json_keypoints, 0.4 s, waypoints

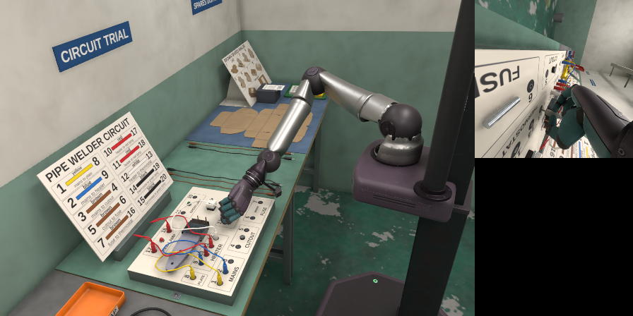R 497 330 846, 72 42 -55, -50 87 0, 0, tips 19 35 106, 19 55 108, 7 45 65, -10 42 58, -22 41 52. Base. Camera -59 1083 1591, 46 -73 -50, -86 -50 -7
{"arm": {"points": [410.6, 280.0, 911.8, 502.4, 321.7, 846.1, 492.4, 339.1, 846.2], "thumb": [18.6, 34.9, 106.1], "index": [19.0, 55.1, 107.6], "middle": [6.6, 44.7, 64.5], "ring": [-10.0, 42.4, 57.5], "little": [-21.6, 41.1, 52.2]}, "base": [0.0, 0.0, 0.000]}

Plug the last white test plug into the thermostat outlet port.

{"arm": {"points": [405.1, 276.1, 909.7, 497.0, 317.9, 844.0, 487.0, 335.2, 844.0], "thumb": [19.1, 38.8, 104.4], "index": [19.6, 51.5, 105.7], "middle": [6.6, 44.8, 64.6], "ring": [-10.1, 42.6, 57.4], "little": [-21.1, 40.3, 52.9]}, "base": [0.0, -0.1, 0.000]}
